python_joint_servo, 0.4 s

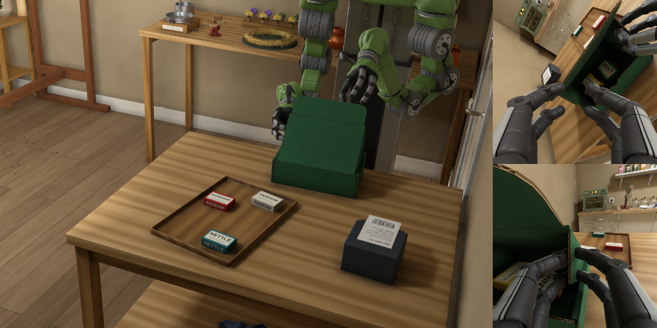R joints -3 -23 45 100 35 -45 85, 627 -110 111, 95 29 -8, 29 -96 -5, 0, tips 18 -7 146, 18 6 145, -18 7 145, -18 -5 147. L joints -35 -31 85 94 5 -111 89, 517 46 204, 88 0 -47, -38 -58 -72, 28, tips 18 22 147, 18 -22 147, -18 -22 147, -18 22 147. Torso joints 553. Base. Camera 2108 322 808, -83 -31 -46, -37 93 5
right.servo_j([-0.045, -0.407, 0.787, 1.747, 0.615, -0.794, 1.482])
right.gripper.move(0.000)
right.move_thumb(0.018, -0.007, 0.146)
right.move_index(0.018, 0.006, 0.145)
right.move_middle(-0.018, 0.007, 0.145)
right.move_ring(-0.018, -0.005, 0.147)
left.servo_j([-0.617, -0.541, 1.479, 1.641, 0.088, -1.935, 1.562])
left.gripper.move(0.028)
left.move_thumb(0.018, 0.022, 0.147)
left.move_index(0.018, -0.022, 0.147)
left.move_middle(-0.018, -0.022, 0.147)
left.move_ring(-0.018, 0.022, 0.147)
torso.move(0.553)
base.move(0.000, 0.000, 0.000)

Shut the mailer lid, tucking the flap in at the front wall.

right.servo_j([-0.044, -0.408, 0.777, 1.748, 0.623, -0.776, 1.467])
right.move_thumb(0.018, 0.022, 0.126)
right.move_index(0.018, -0.028, 0.123)
right.move_middle(-0.018, -0.029, 0.122)
right.move_ring(-0.018, 0.035, 0.115)
left.servo_j([-0.645, -0.334, 1.455, 1.516, 0.179, -2.130, 1.351])
left.move_middle(-0.018, -0.022, 0.146)
torso.move(0.557)
